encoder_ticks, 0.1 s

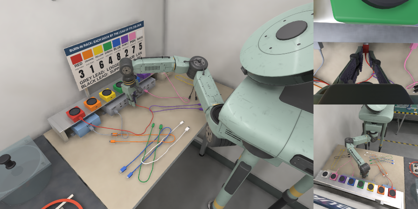R joints 45 107 -86 94 105 -96 49, 748 23 892, 0 -8 -100, 4 -100 8, 15. Torso joints 581. Base. Camera 123 525 1582, 49 -56 -67, -76 -66 -1
2555,3269,1073,3122,3238,954,2600,15,581,0,0,2048

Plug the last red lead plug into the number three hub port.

2551,3269,1071,3117,3233,954,2598,9,581,0,0,2048
